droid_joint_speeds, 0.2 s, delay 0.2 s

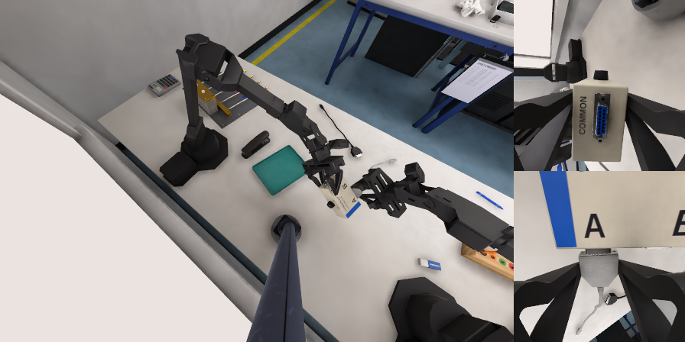R joints 63 -3 121 5 35 69, 236 -110 109, 17 42 -89, 12 89 45, 39. L joints 63 15 108 80 43 -13, 166 -35 134, -35 -79 -50, 13 49 -86, 46. Camera -113 38 646, 33 26 -91, 62 -78 0

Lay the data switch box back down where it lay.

[-0.24, 0.00, 0.05, -0.09, 0.01, 0.26, 0.48, 0.21, 0.00, 0.00, -0.02, 0.07, 0.00, 0.38]
